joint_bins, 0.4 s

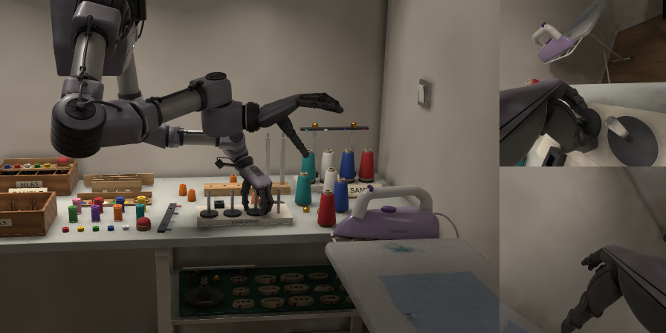R joints -15 57 134 154 44 -111, 506 -353 418, 80 -19 -57, 58 4 81, 96, tips 15 -12 123, 26 105 124, 5 106 125, -16 106 122, -40 102 103. L joints -1 4 88 34 -62 -53, 434 221 43, 1 -1 -100, -71 70 -1, 50, tips 15 -10 125, 23 -76 126, 5 -75 125, -12 -43 56, -28 -40 51. Torso joints 714. Base. Camera 213 -1674 704, 10 96 -26, 99 -10 1

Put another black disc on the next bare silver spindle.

128 128 128 128 128 128 255 128 128 128 128 128 128 128 128 128 128 128 128 128 128 128 125 130 148 125 114 139 148 128 131 128 129 124 128 128 124 128 128 128 128 128 128 128 128 128 128 128
